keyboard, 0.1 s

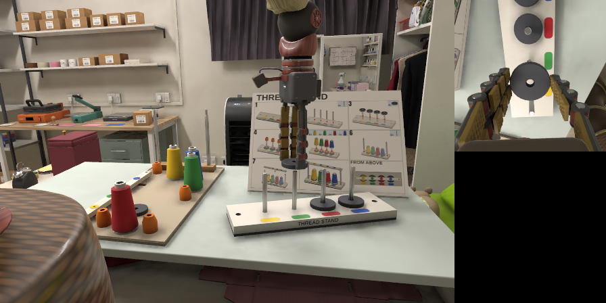R 143 191 682, -1 100 0, 14 0 -99, 56. Base. Camera 1142, -1 25 97, 100 3 0

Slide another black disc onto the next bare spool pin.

> d1 f5 x5
